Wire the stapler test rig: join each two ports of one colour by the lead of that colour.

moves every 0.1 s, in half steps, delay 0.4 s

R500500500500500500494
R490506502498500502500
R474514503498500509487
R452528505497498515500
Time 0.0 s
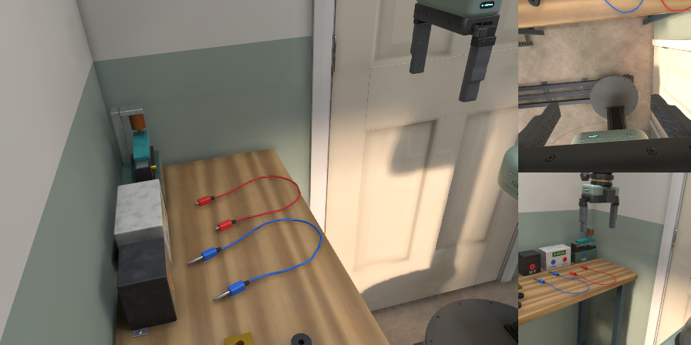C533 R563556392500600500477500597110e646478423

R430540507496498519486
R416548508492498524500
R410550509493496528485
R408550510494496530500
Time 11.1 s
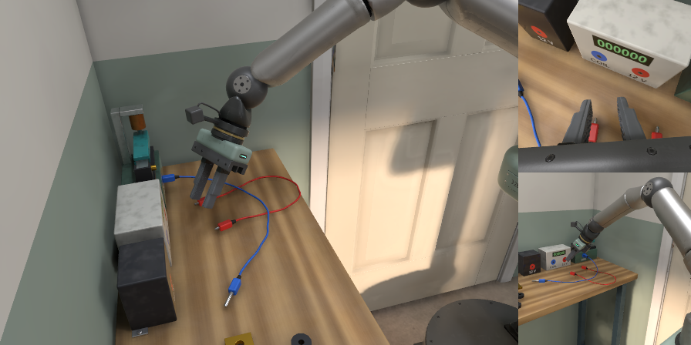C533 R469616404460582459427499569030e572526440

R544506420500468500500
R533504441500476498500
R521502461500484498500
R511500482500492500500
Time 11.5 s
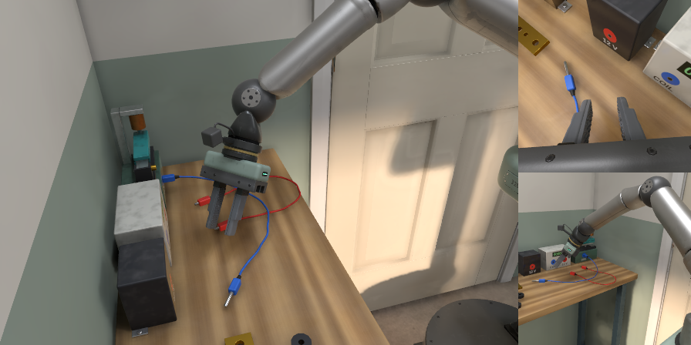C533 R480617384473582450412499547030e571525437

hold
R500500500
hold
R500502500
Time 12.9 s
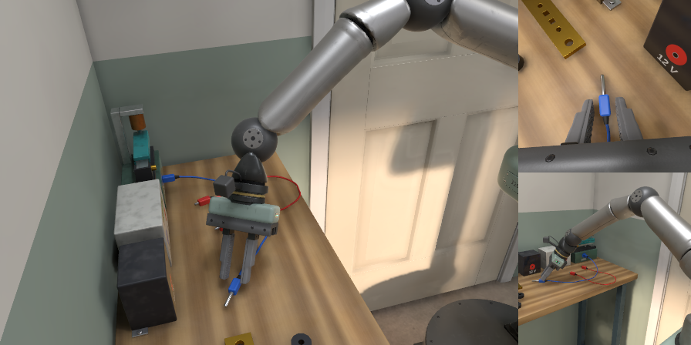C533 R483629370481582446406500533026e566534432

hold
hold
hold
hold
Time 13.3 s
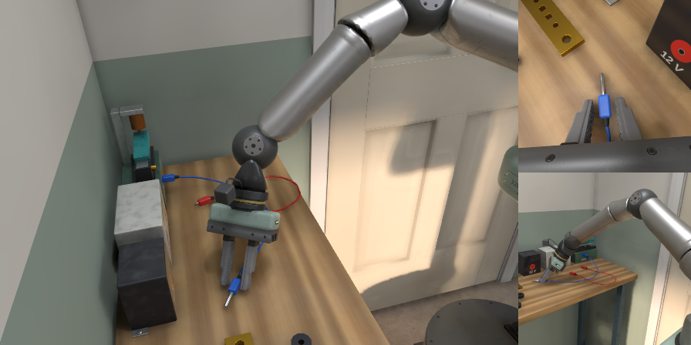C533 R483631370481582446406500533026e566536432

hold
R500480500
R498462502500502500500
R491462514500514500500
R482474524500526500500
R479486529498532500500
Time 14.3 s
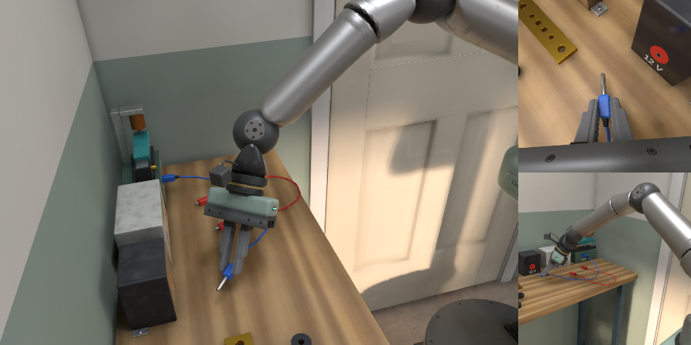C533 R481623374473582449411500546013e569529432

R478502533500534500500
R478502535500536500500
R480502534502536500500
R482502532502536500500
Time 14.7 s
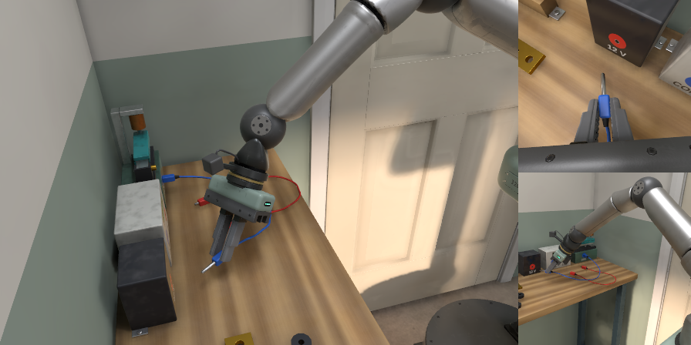C533 R476623380462582457425500566013e570526430

R480502534500536500500
R480502534500534500500
R483500530500532500500
R488500523502524500500
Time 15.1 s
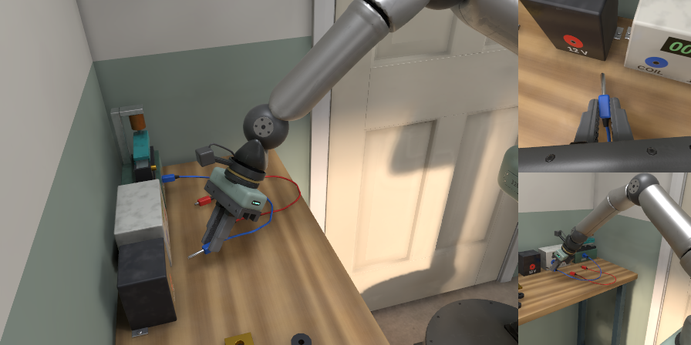C533 R471624389451582470448500586013e572523422

R491500516502516500500
R495500507500508500500
hold
hold
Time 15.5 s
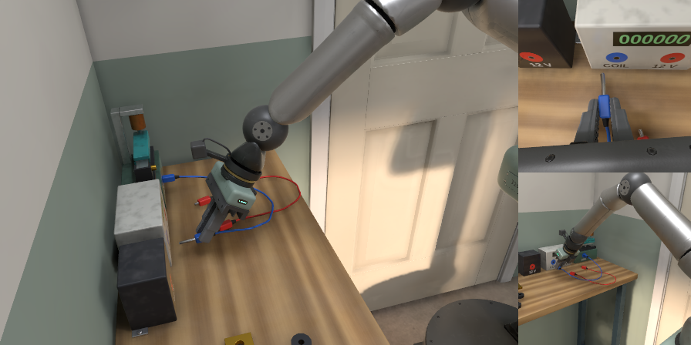C533 R467624396445582483471500596013e572523413

R492496500
R482490501
R482494500
R483498495500500502500
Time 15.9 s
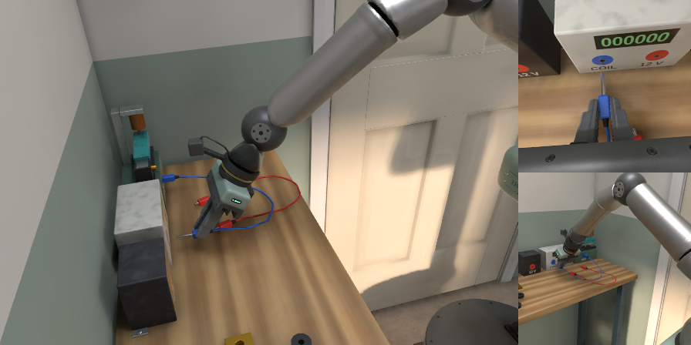C533 R466624397445582486477500597013e572524412

R480500494
R481500496
R479500496
R476500494
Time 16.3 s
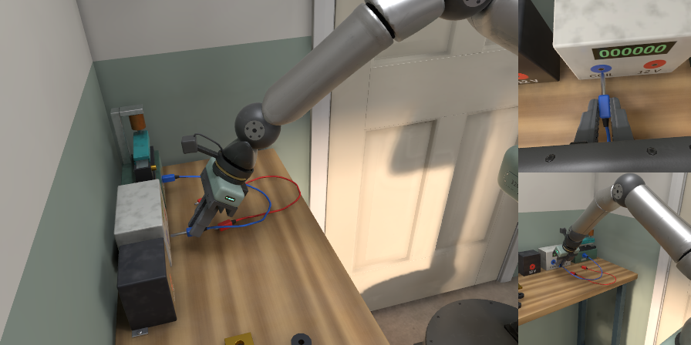C533 R463623397445582486476500597013e571526411

R472500493
R472502493
R466504492499502504500
R466506492499500506500
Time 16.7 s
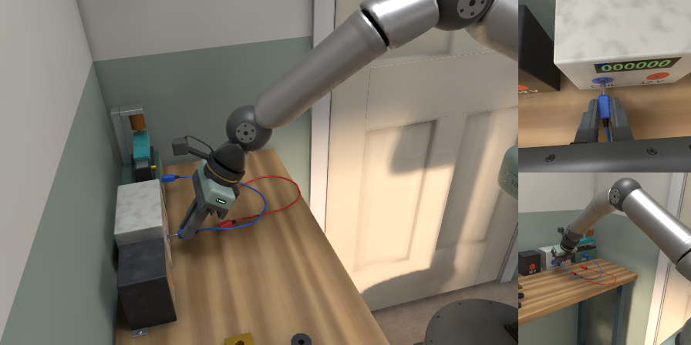C533 R459623396444582486476500597013e570529410

hold
hold
R490504500e501502494
R500502502500500502500e505492495
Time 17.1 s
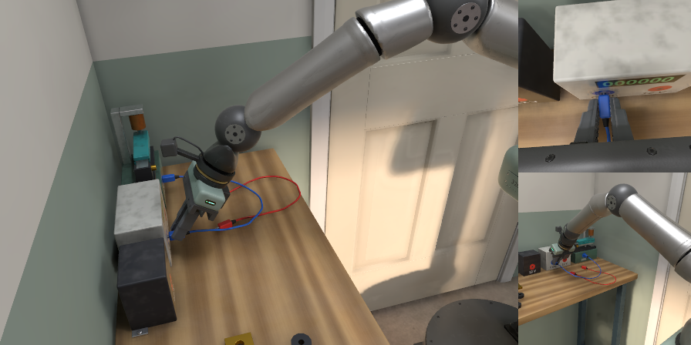C533 R455623395445582487477500597013e567534409

R502500502
hold
hold
R502500502500500500517
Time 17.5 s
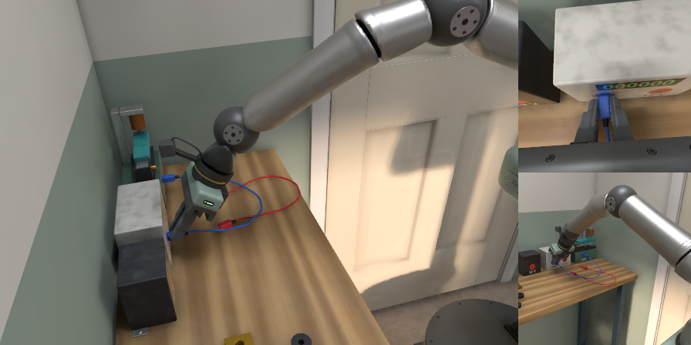C533 R455623395444582487476500597013e568533408

hold
hold
hold
hold
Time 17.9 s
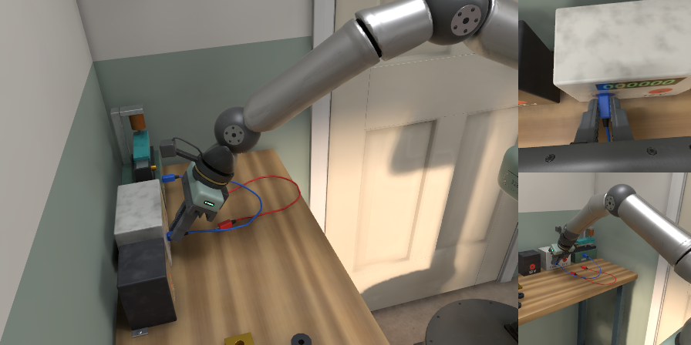C533 R455623395444582487476500597015e568533408

hold
R509486502
R517472505
R532462516500496500500
R548464527500488500500
R561482543500480500500
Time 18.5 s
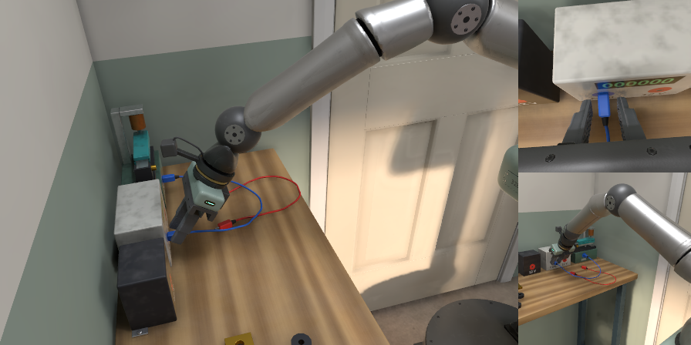C533 R456623395444582487476500597030e569531408

R569504552500474500500
R567512552500474498500
R560508547500476498500
R545508534498482500500
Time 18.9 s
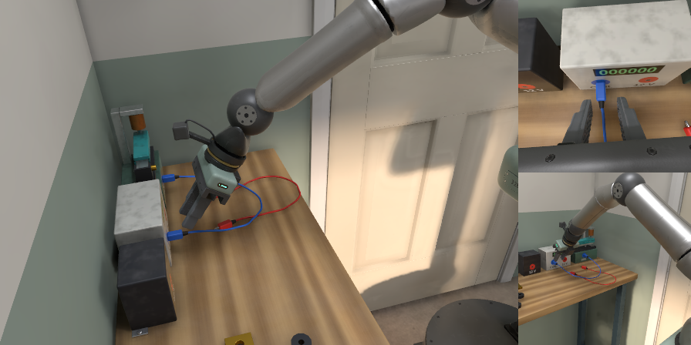C533 R464615400445582483470500596030e575519418

R529506523498488500500
R514504509
hold
hold
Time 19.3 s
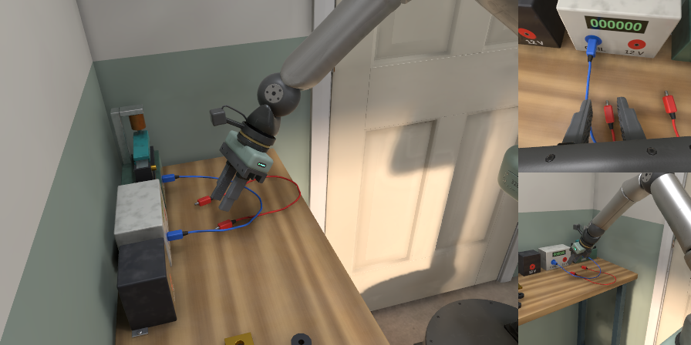C533 R477617410449582475455499589030e579514434

hold
R500514500500498500497
R500526500500498500496
R496534499
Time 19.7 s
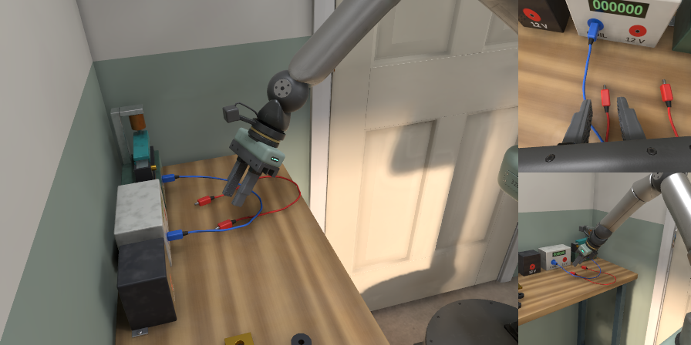C533 R481618413450582471450500587030e580513441

R489534496
R486534492
R486530491
R486526492
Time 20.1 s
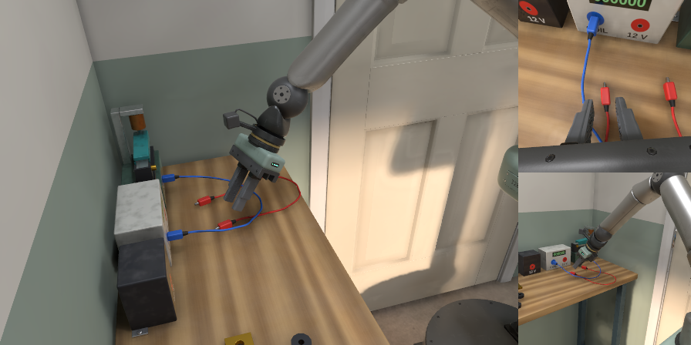C533 R481622413450582471449500586026e578516442

R489522494
R493512495
R498504498
hold
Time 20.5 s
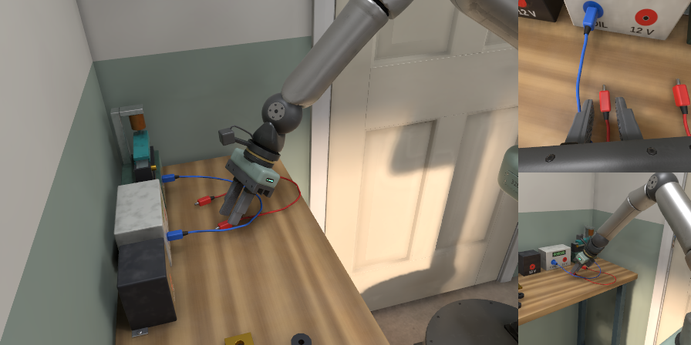C533 R478629411450582471449500586026e574522441

R502500500500500500474
hold
R500500500
hold
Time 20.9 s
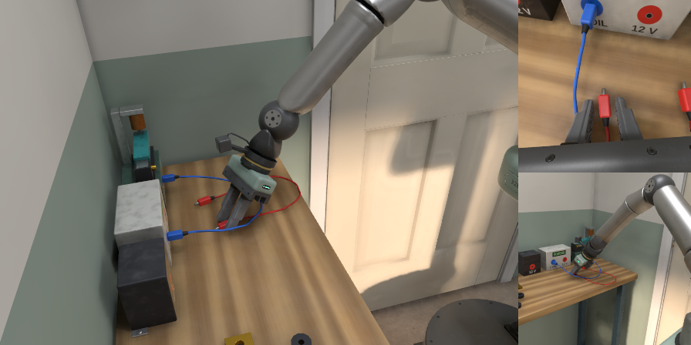C533 R477631410450582471449500586026e573524441

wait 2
R500480500
R500460500
R500438500
R499428494500502498500
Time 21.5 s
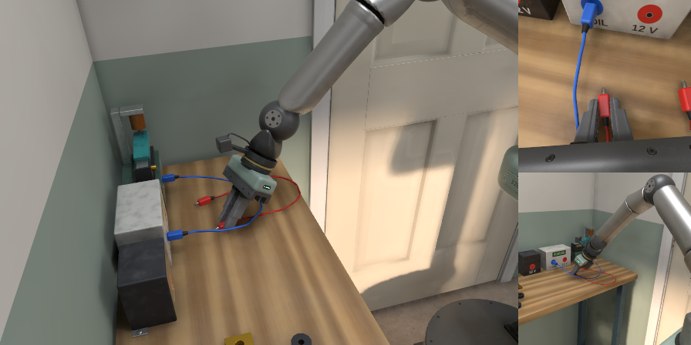C533 R477631410450582471449500586013e573524441

R495444462500510500500
R492472426500516500500
R490492406502520500500
R489500402502522500500
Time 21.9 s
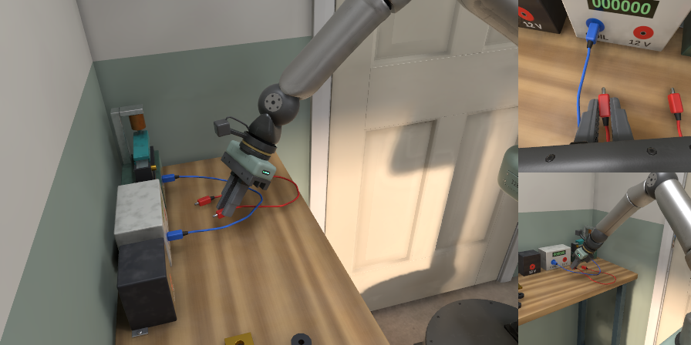C533 R477619410450582471450500587013e577516438

R491504400500522500500
R492508404500522502500
R491520414500518502500
R492536428500512500500
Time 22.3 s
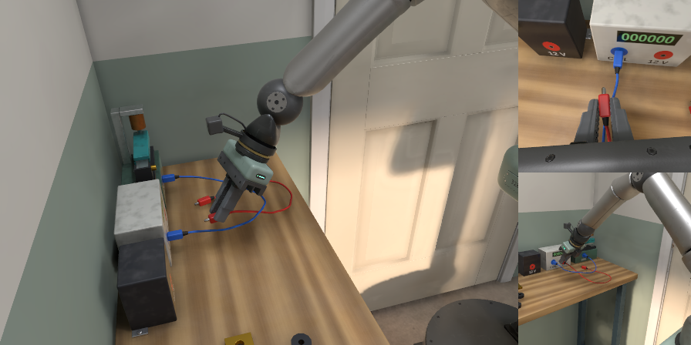C533 R475615391447582479463500593013e578514416

R496540456500506500500
R500532478
R500518492
hold
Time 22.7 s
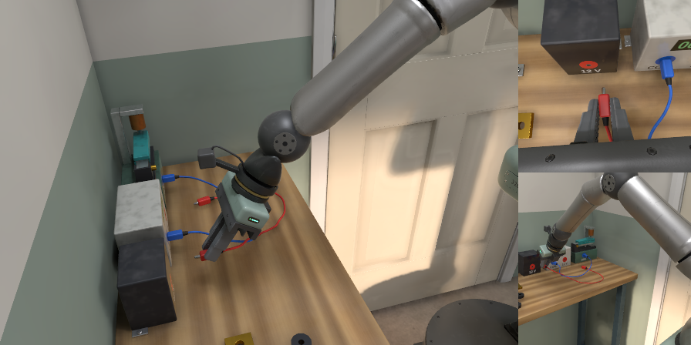C533 R473620372444582486476500597013e579521393

R500500500
hold
R498500500
R487498498
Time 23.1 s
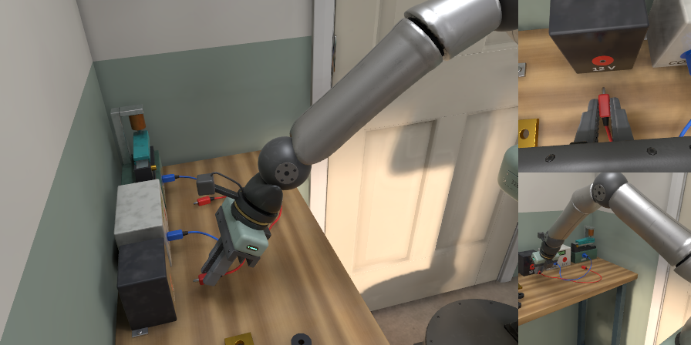C533 R473624369444582486476500597013e578524390

R475494497
R471494496
R471494496e492524489
R475496497
R480500494
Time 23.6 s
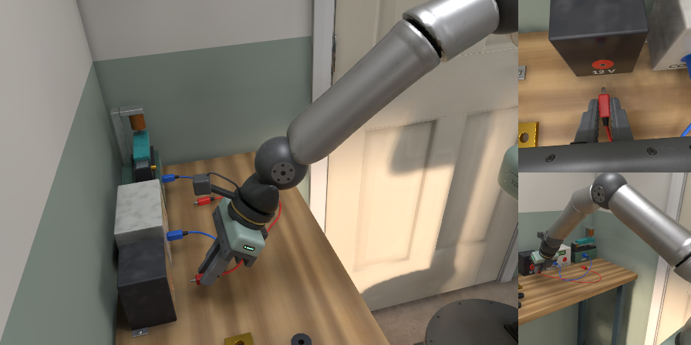C533 R470624369444582486476500597013e577526390

R481500496
R478500494
R472502493499502504500
R470506494
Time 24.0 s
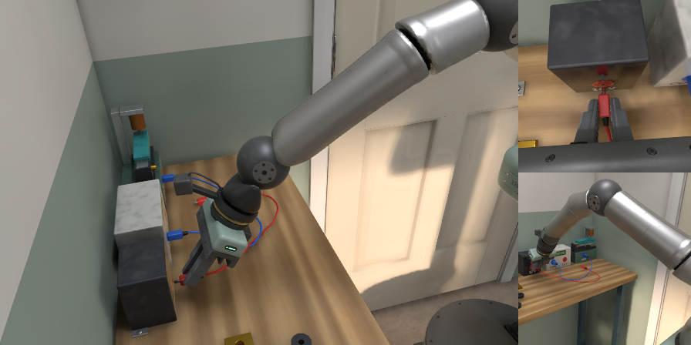C533 R465623368444582486476500597013e576530389

R476506494499500506500
hold
hold
R489504498499500504500
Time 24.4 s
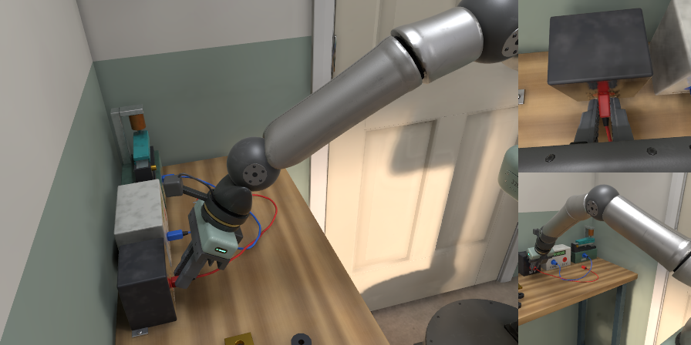C533 R462623367445582487477500597013e574535388

R500502502498500502500
R502500502
hold
R502500502
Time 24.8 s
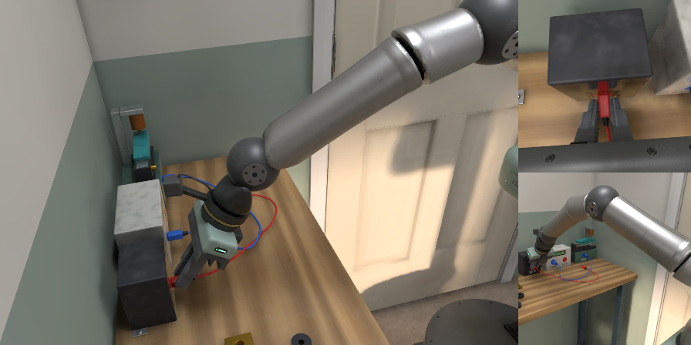C533 R462623367445582487477500597013e574535388

hold
R502500502502500500517
hold
R502500502500500500500
hold
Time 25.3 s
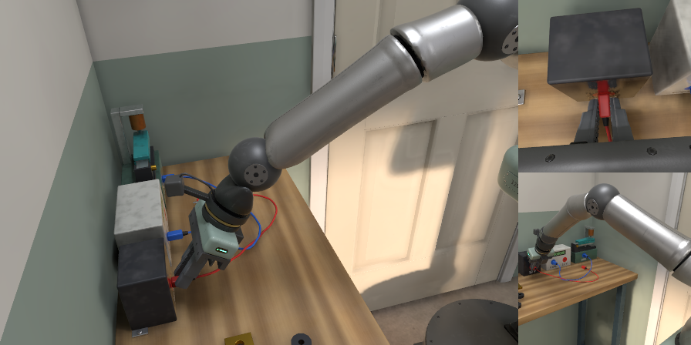C533 R462623367444582486477500597013e574533388

R500500500
hold
hold
hold
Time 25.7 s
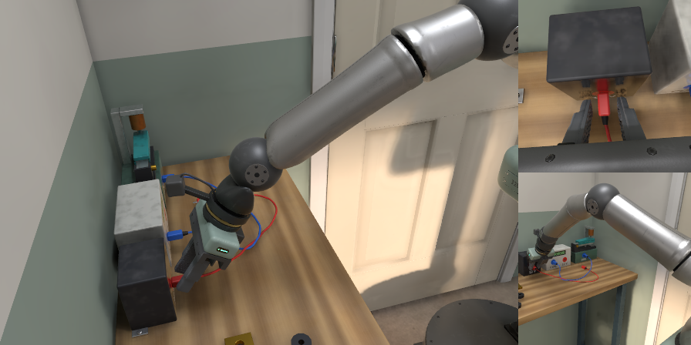C533 R462623367444582487477500597030e574533388

R506484501
R516468507
R522460530
R521464555
R513480579
R506498595
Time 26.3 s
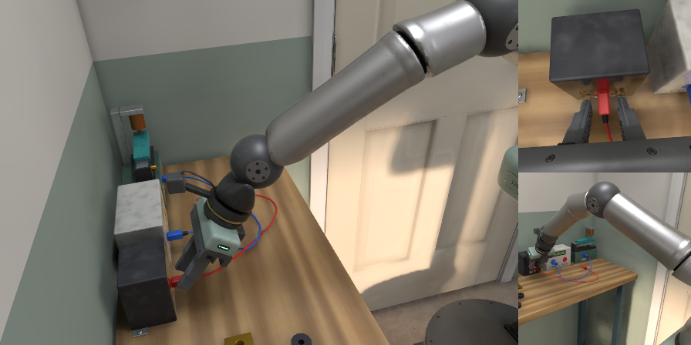C533 R464619368444582487477500597030e576530389

R503506601
R503506601
R503504599
R503506601
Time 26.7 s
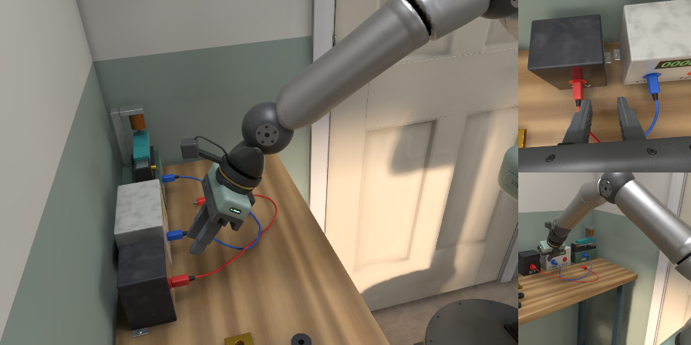C533 R467615384444582487477500597030e577520400

R503506601
R503506599
R502504593
R502504585
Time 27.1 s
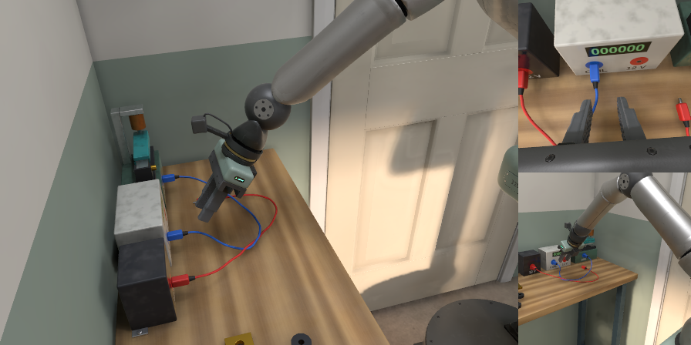C533 R468616404444582487477500597030e576518413

R501504567e501506535
R500502543500502498500e499504516
R501502518
hold
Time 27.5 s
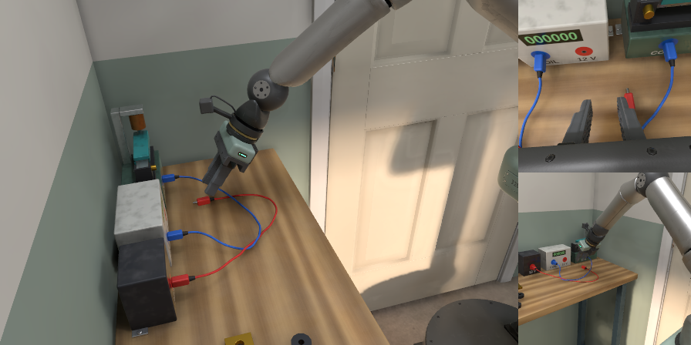C533 R469617428444582487477500597030e576518433

hold
hold
R498510500500494500497
R498522498500490502500
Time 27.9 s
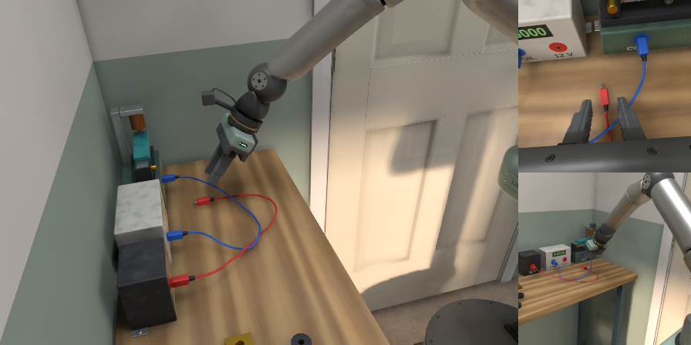C533 R469618434444582487478500597030e576518435

R493532497500492502500
R487536494500494500500
R482536493
R483532495
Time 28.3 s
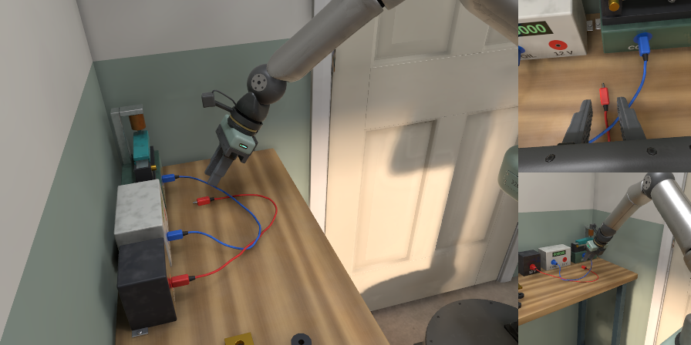C533 R469619434445582485475500597027e575519436

R485526495
R489524496
R494514499
R498504498
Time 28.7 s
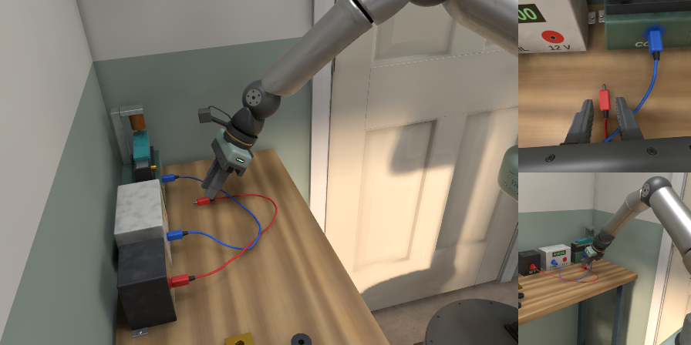C533 R466627433445582483471500596027e572525439

hold
R500498500500500500473
hold
hold
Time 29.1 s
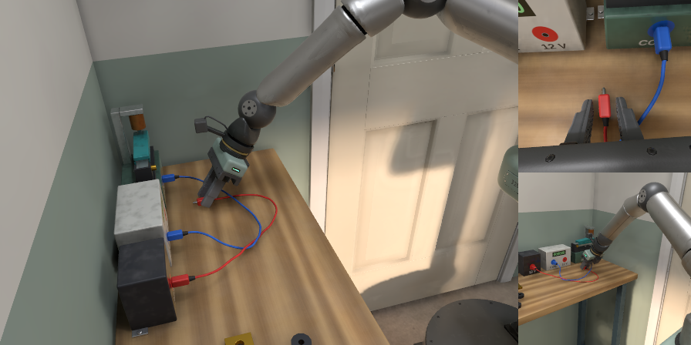C533 R463631432445582483471500596027e569530439

hold
hold
hold
R500486500
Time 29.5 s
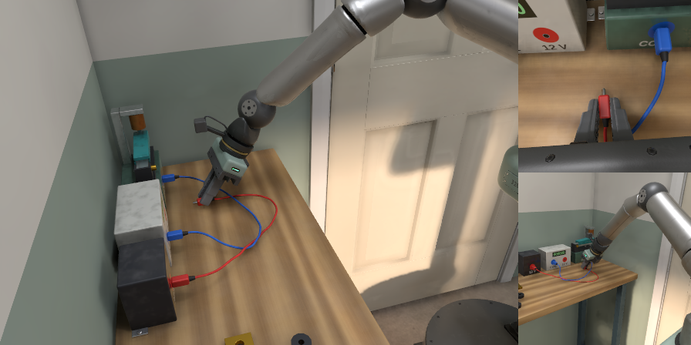C533 R463631432445582483471500596013e569530439

R499472494
R497468472500502500500
R494474450500504500500
R494484436502506500500
R495496434502506500500
R494500446500506500500
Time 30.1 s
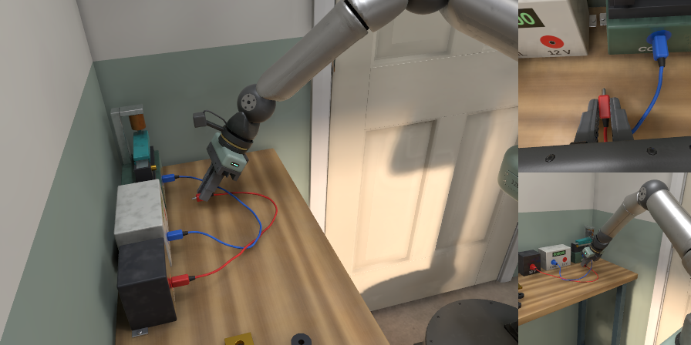C533 R463627431445582483471500596013e570528438

R495500466
R499500484
hold
hold
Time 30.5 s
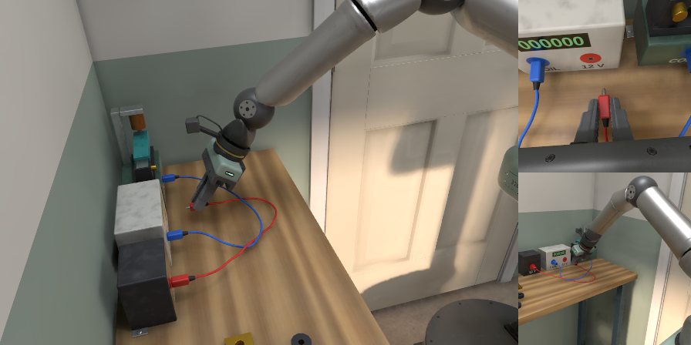C533 R462624416444582487476500597013e570526423

R488498500
R475494497
R471494496
R471494496
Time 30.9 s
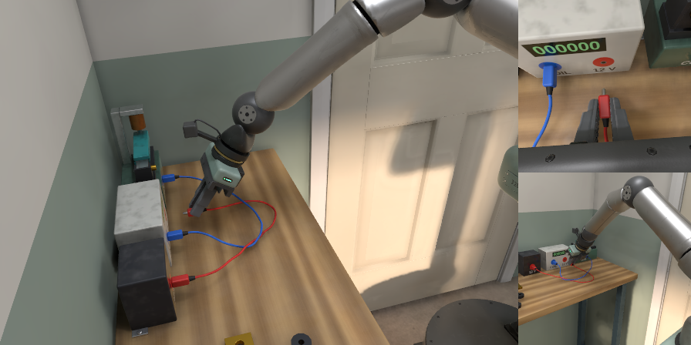C533 R462624414444582487476500597013e570526422

R475498497
R478498494
R480500494
R479500496500502502500
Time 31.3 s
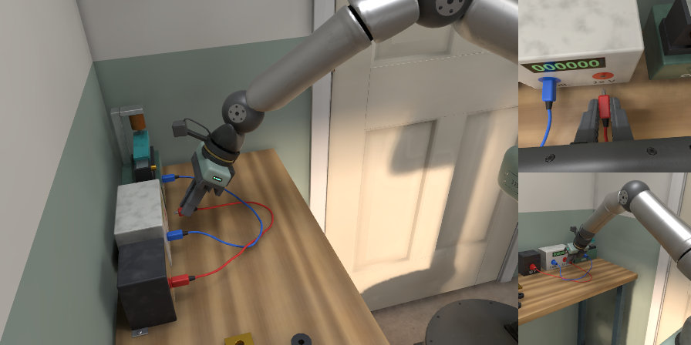C533 R456623413445582487476500597013e567531420

R475502495499502504500
R470506494499500506500
hold
hold
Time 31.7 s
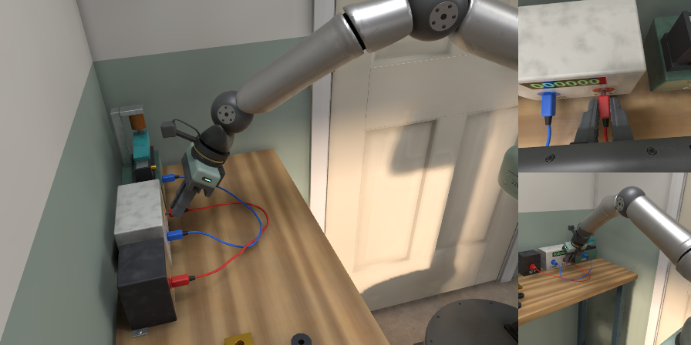C533 R452623412445582487476500597013e566534419

R489504498501500504500
R500502502500500502500
R502500502
hold
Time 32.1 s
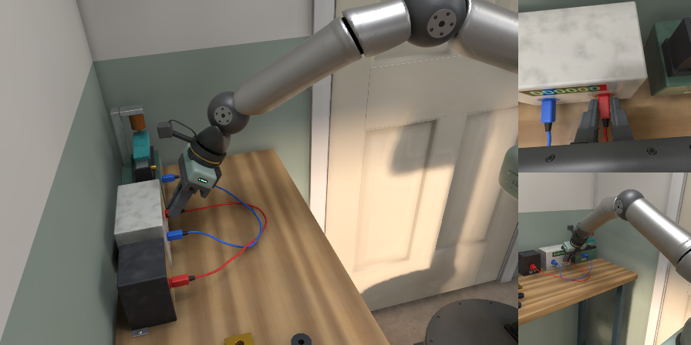C533 R451623412445582487477500597013e565537418

hold
R502500502500500500517
hold
hold
